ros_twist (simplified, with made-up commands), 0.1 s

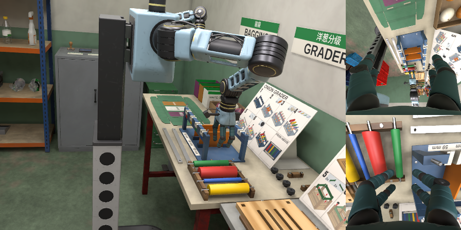R 329 -121 120, 0 2 -100, 3 100 2, 36, tips 19 -26 131, 19 26 131, -19 26 131, -19 -25 131. L 334 369 360, -8 -39 -92, 98 -21 0, 112, tips 19 66 131, 19 -66 131, -19 -66 131, -19 66 131. Base. Camera -126 -1148 620, 22 91 -35, 98 -20 10

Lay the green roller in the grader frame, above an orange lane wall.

right_twist: {linear: {x: -0.010, y: -0.017, z: -0.087}, angular: {x: 0.00, y: 0.00, z: 0.08}}
right_gripper: {position: 0.036}
right_thumb: {thumb_x: 0.000, thumb_y: 0.000, thumb_z: 0.000}
right_index: {index_x: 0.000, index_y: 0.000, index_z: 0.000}
right_middle: {middle_x: 0.000, middle_y: 0.000, middle_z: 0.000}
right_ring: {ring_x: 0.000, ring_y: 0.000, ring_z: 0.000}
left_twist: {linear: {x: 0.000, y: 0.000, z: 0.000}, angular: {x: 0.00, y: 0.00, z: 0.00}}
left_gripper: {position: 0.112}
left_thumb: {thumb_x: 0.000, thumb_y: 0.000, thumb_z: 0.000}
left_index: {index_x: 0.000, index_y: 0.000, index_z: 0.000}
left_middle: {middle_x: 0.000, middle_y: 0.000, middle_z: 0.000}
left_ring: {ring_x: 0.000, ring_y: 0.000, ring_z: 0.000}
cmd_vel: {linear: {x: 0.000, y: 0.000}, angular: {z: 0.00}}
